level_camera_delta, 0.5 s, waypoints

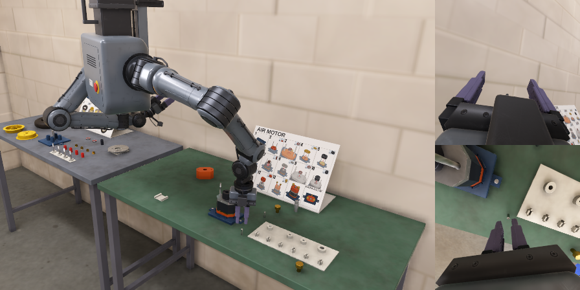R 104 721 1158, 0 100 0, 99 0 -13, 20. L -223 394 1771, 73 -51 45, 52 0 -85, 94. Base. Camera 1640, 1 35 94, 100 -2 0

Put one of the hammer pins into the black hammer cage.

R502516495500502499500 L500500500 B500500500
